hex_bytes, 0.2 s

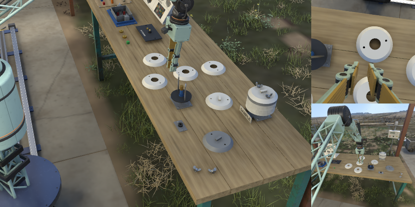R 87 1098 1639, -11 99 -5, -34 1 94, 25. Base. Camera 1201, 0 63 77, 100 -1 0

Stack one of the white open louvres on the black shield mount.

7D68E397F7F9732805DC3800800800
